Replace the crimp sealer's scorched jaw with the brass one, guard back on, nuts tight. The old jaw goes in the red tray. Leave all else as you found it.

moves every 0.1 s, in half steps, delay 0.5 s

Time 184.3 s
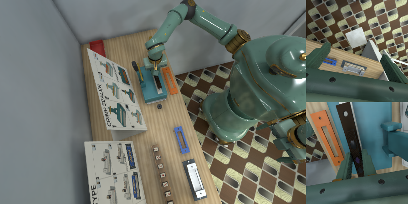C568 R499692374500600499403500475022e541643433 L603654269501600500538500408110e644633221

R474492602
R474494602
R471494602
R454494593
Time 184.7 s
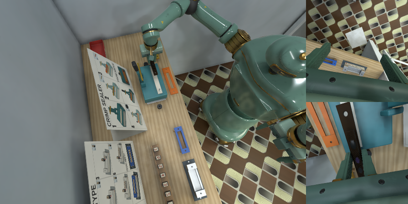C568 R493692396500600500403500475022e547645444 L603653269501600500538500408110e644633221

R438496578
R423500546
R418500517
R436498501
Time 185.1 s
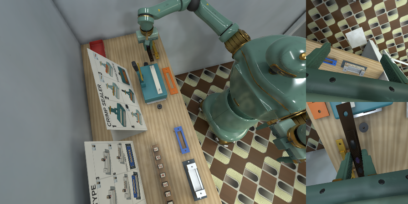C568 R488691418500600499403500475022e551647451 L603653269501600500538500408110e644633221

R459496497
R482496498
hold
hold
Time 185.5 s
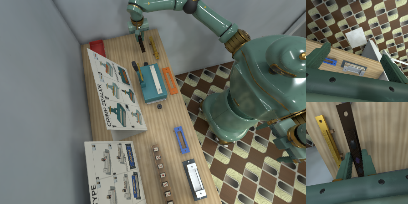C568 R473692430501600499403501475022e543646439 L603653269501600500538500408110e644633221

R501494499500502500500
hold
hold
hold
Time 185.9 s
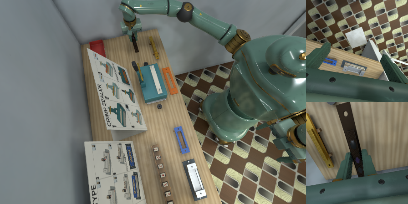C568 R467692430500600500403500475022e539647431 L603653269501600500538500408110e644633221

B501500500
B502500500
B504499500
B505498500
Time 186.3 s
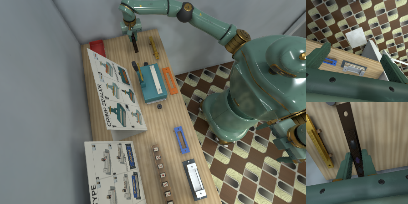C568 R467692430500600500403500476022e539647431 L603653269501600500538500408110e644633221

B506498500
R501496501 B508498500
B510498500
B511498500
B512497500
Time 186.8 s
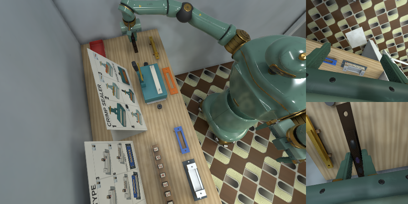C568 R466692429500600500403500476022e537647431 L602653269501600500538500408110e643633220

B513496500
B514496500
B515496500
B516496500
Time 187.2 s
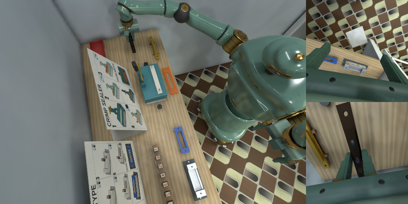C568 R462692429500600500403500476022e533647430 L598653269501600500538500408110e639633220

B517496500
B518496500
B519495500
B519495500
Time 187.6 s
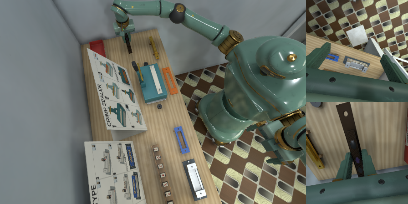C568 R456692428500600500403500476022e527647429 L592653268501600500538500408110e632633219

B519495500
B520495500
B520495500
B520495500
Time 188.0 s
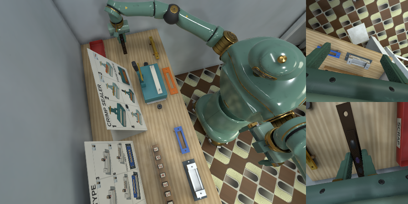C568 R448692427500600500403500476022e519647428 L584653267501600500538500408110e624633218

B520495500
B520495500
B520495500
B520495500
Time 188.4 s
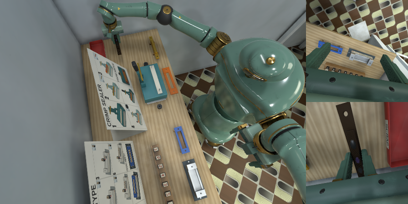C568 R439692426500600500403500476022e510647426 L576653265501600500538500408110e616633216

B519495500
B519495500
B518495500
B517496500
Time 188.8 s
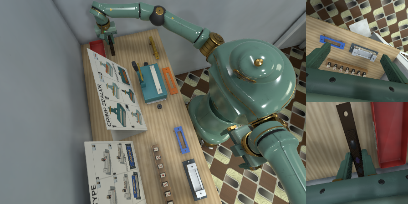C568 R431692424500600500403500476022e503647425 L568653264501600500538500408110e609633215

B516496500
B515496500
B515496500
B514497500
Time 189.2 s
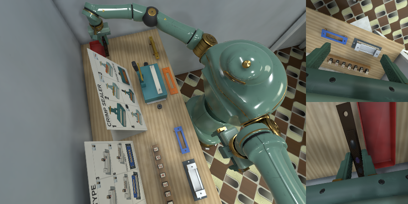C568 R422692423500600500403500476022e492647424 L558653263501600500538500408110e598633214

B512497500
B510497500
B509498500
B508498500
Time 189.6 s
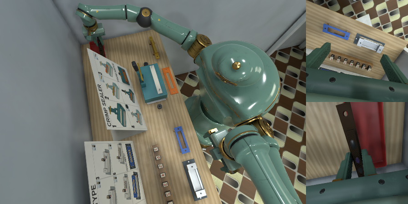C568 R415692422500600500403500476022e485647423 L551653262501600500538500408110e591633213

B507498500
B506499500
B504499500
hold
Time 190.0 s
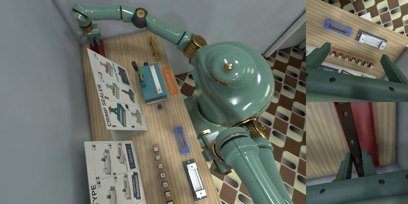C568 R409692421500600500403500476022e481647422 L546653261501600500538500408110e586633212

hold
hold
hold
hold
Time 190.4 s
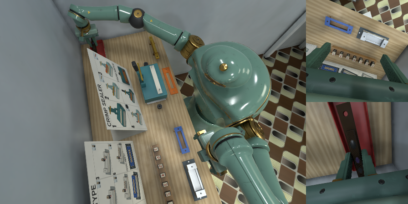C568 R406692421500600500403500476022e478647422 L543653260501600500538500408110e584633212

hold
R503498500
R505514493
R508536488
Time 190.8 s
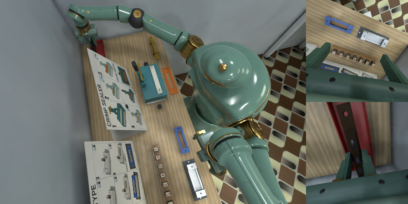C568 R406692421500600500403500476022e478647422 L543653260501600500538500408110e584633212

R511564482500498500500
R511580479
R509576486
R504560496
R503538500
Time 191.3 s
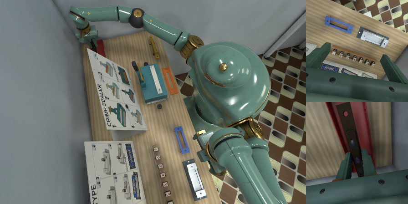C568 R407696419500600500403500476022e478649424 L543653260501600500538500408110e584633212

R503520500
R503506500
hold
hold
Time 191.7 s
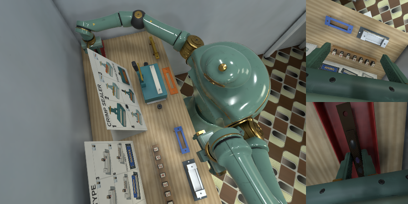C568 R408713416500600500403500475022e479656428 L543653260501600500538500408110e584633212

R501498501500500500515
R501498501501500501510
hold
R500500500500500500500
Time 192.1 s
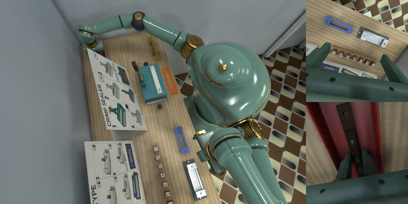C568 R408716416500600500403500475022e479658429 L543653260501600500538500408110e584633212

R500492500
R500478500
R501454501
R501432501
R500420500
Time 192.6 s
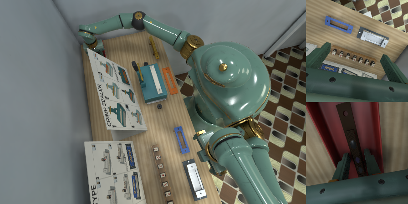C568 R408716416500600500403500475032e479658429 L543653260501600500538500408110e584633212

R501424499
R501440499
R500462500
R501480501
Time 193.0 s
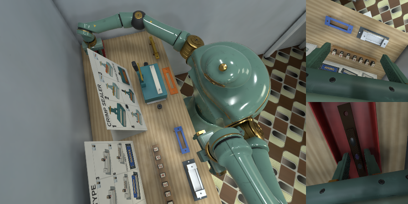C568 R408709417500600500403500475032e479654428 L543653260501600500538500408110e584633212

R501492501
hold
hold
hold
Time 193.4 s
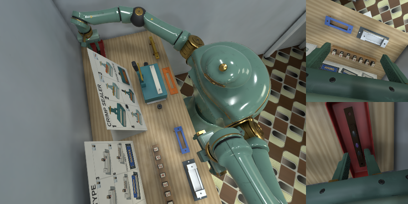C568 R408695416500600500403500475032e479648425 L543653260501600500538500408110e584633212

B493502500
B482505500
R507492502 B470508500
B459511500
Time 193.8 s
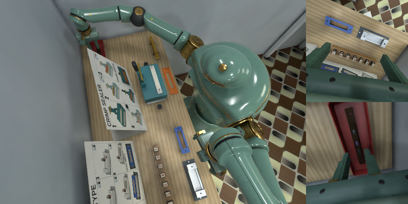C568 R408694416500600500403500475032e479647425 L543653260501600500538500408110e584633212

B451513501
B445515501
B441516501
B440516500
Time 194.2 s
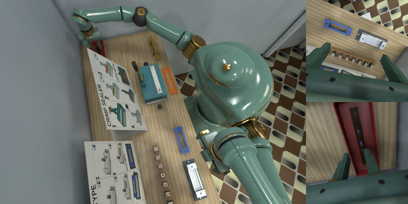C568 R415694417500600500403500475032e487647426 L550654261501600500538500408110e591633213

B442515500
B448513501
B456512501
B467509500
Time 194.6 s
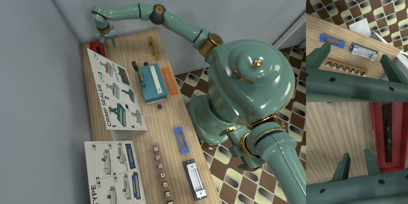C568 R436694420500600500403500475032e504647428 L571653264501600500539500408110e609633215

B479506500
B490503500
hold
hold
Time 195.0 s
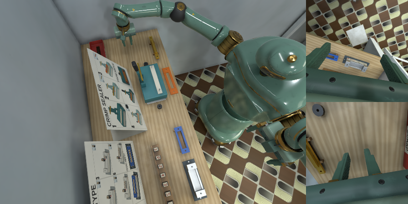C568 R463693423500600500403500475032e534647432 L598653268501600500539500408110e639633219

hold
hold
R516496497500500500512
R534496493
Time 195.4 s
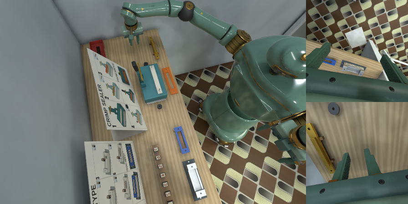C568 R469693424500600500403500475032e540647433 L604654268501600500539500408110e645633220

R560492492
R580488487500498500500
R591488485e547514573
R593488483499498499500e545524564
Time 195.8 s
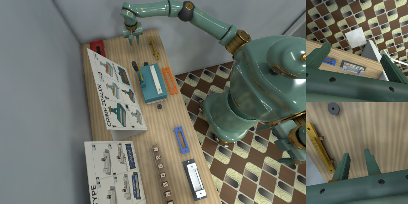C568 R470693423500600500403500475037e541647434 L604654268501600500539500408110e645633220

R584488486e539526551
R573488488e528524537
R554492491e520512522
R533496494e511506512
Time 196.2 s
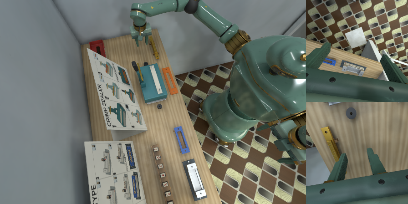C568 R485692420499600501404499474044e550648449 L604653268501600500539500408110e645633220

R516498497
hold
hold
hold
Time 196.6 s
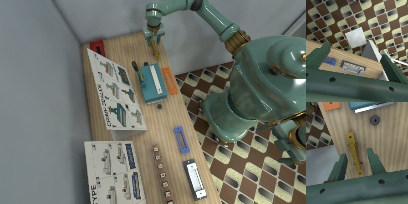C568 R499690418499600500404499473044e556652457 L604653268501600500539500408110e645633220

R500510508500500500496
R498526521
R493546536
R489562548
R491564549500502500500
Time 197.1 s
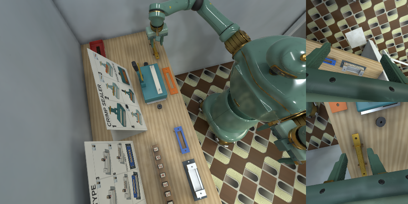C568 R502689417500600500404500473044e558653459 L604653268501600500539500408110e645633220

R491560543
R494550529
R499542514
R501532504
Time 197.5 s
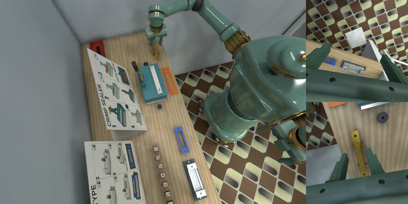C568 R501697423500600500404500473040e560658462 L604653268501600500539500408110e645633220

R501524501
R501512501
hold
hold
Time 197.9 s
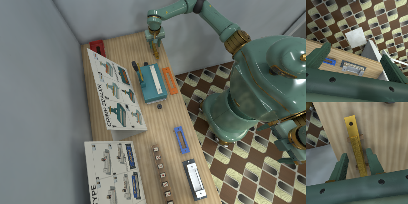C568 R499710431501600500403501474040e563662464 L604653268501600500539500408110e645633220

R501498499499502501460
hold
R500500500500500500500
hold
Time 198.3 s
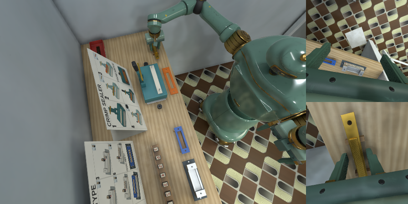C568 R499714431500600500403500474040e563663464 L604653268501600500539500408110e645633220

hold
hold
R501480501
R500458500
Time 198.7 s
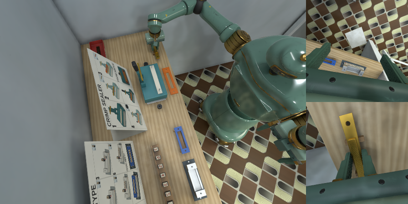C568 R499714431500600500403500475022e563663464 L604653268501600500539500408110e645633220

R500428494
R504408486
R509418457
R516444426e479464473
R520472406
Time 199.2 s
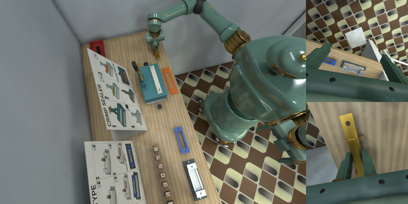C568 R499710431500600499403500475022e563662464 L604653269501600500539500408110e645633220

R523488398
R523496398
R523496398
R523496398
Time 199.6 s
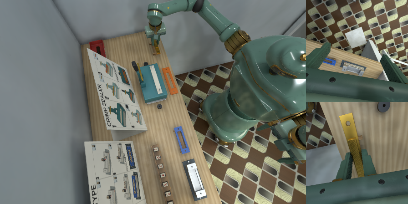C568 R501695422500600500403500475022e560656461 L604653269501600500539500408110e645633220

R525498396
R525498396
R523496398499498501500
R523496398
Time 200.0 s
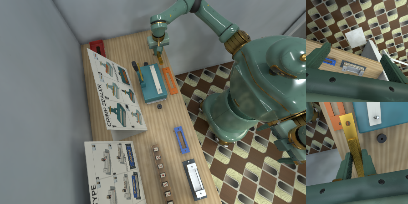C568 R505694400500600500403500475022e552652453 L604653268501600500539500408110e645633220

R523496398e468484426
R523496403e472486425
R520496415e478490431
R514496438
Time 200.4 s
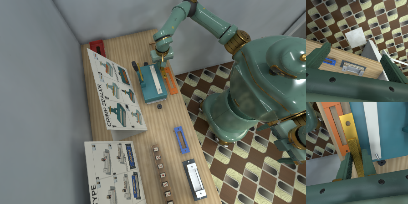C568 R509694377500600501403500474022e543649440 L604653268501600500539500408110e645633220

R509498462
R505496482
hold
hold
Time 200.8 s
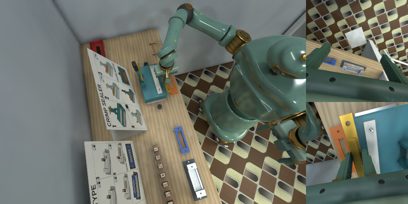C568 R513694359500600501403500474022e538647428 L604653268501600500539500408110e645633220

hold
hold
hold
R503496503
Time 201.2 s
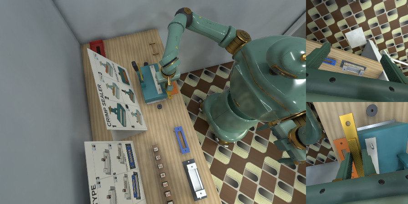C568 R514694351500600500403500474022e535646420 L604653268501600500539500408110e645633220

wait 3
R491496511
R478496523
R464496535
R458496540500502500500
R458496540
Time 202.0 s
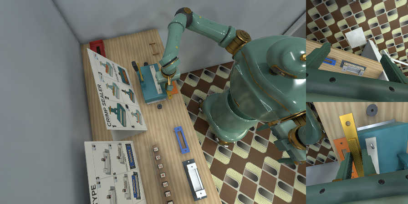C568 R514694351500600500403500474022e535646420 L604653268501600500539500408110e645633220

R461496538
R475502526
R490508512
R498510504
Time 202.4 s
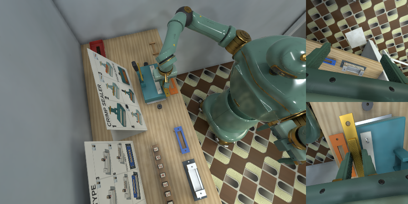C568 R508694357500600500403500474022e537646424 L604653268501600500539500408110e645633220

R501508501
R503508500
R503510500
hold
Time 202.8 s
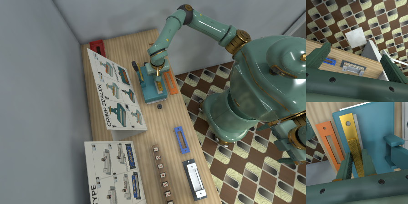C568 R502694364500600500403500475022e537647426 L604653268501600500539500408110e645633220

hold
R503496500
hold
hold
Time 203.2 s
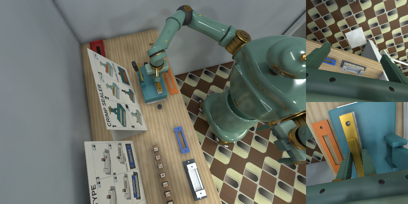C568 R501697364500600500403500475022e537649427 L604653268501600500539500408110e645633220

hold
R503504500
R503512500
R501516501
R501512501
R503504500
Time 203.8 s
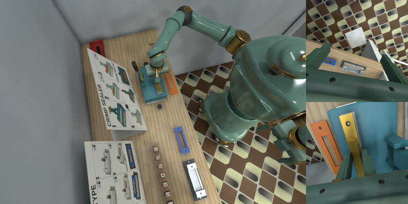C568 R501698364500600500403500475022e537649427 L604653268501600500539500408110e645633220

R503500500
hold
hold
R501502501500500500518
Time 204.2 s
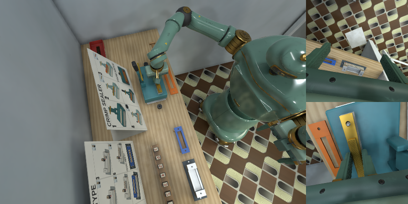C568 R501702364500600500403500475022e536651427 L604654268501600500539500408110e645633220

hold
hold
hold
R503490500
R501478501
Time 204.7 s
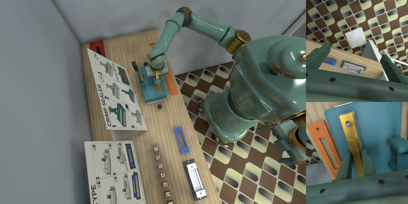C568 R501702364500600500403500475036e536651427 L604653268501600500539500408110e645633220

R511466498
R531456493
R556464487500500500517
R574482484
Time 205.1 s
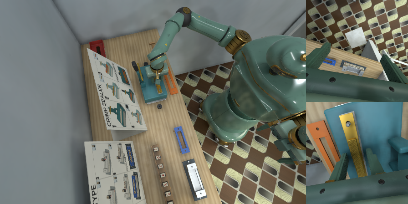C568 R501702364500600500403500475040e536651427 L604653268501600500539500408110e645633220

R580496484
R573500485
R559500487
R539500492
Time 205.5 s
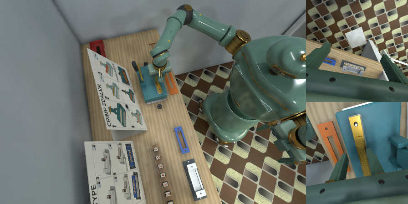C568 R508694362499600500403499475045e538647428 L604653268501600500539500408110e645633220

R523500495
hold
hold
hold
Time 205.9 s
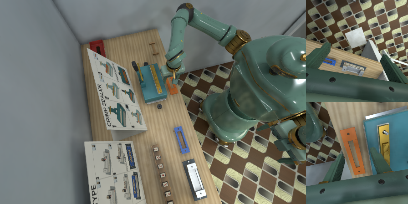C568 R523694359499600500403499475057e538647429 L604653268501600500539500408110e645633220

R498508513
R494518527
R491530543
R489538553
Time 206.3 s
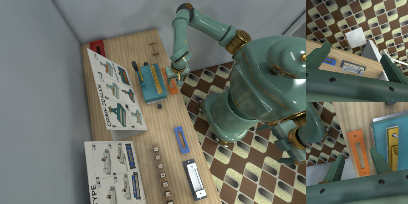C568 R526694358500600500403500475057e538647429 L604653268501600500539500408110e645633220

R491542543
R496540525
R498540510500500500500
R501540504
